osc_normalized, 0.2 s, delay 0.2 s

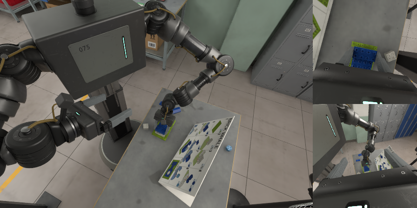R 338 -80 1328, -19 93 -31, 94 26 22, 110. L 319 140 859, 15 -34 -93, -90 -43 0, 63. Base. Camera 620 -146 1715, -45 36 -82, 60 80 3

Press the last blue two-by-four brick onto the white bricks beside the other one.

[0.000, 0.000, 0.000, 0.000, 0.000, 0.000, -1.00, -0.001, 0.000, -0.002, 0.000, 0.000, 0.000, 0.04, 0.000, 0.000, 0.000]
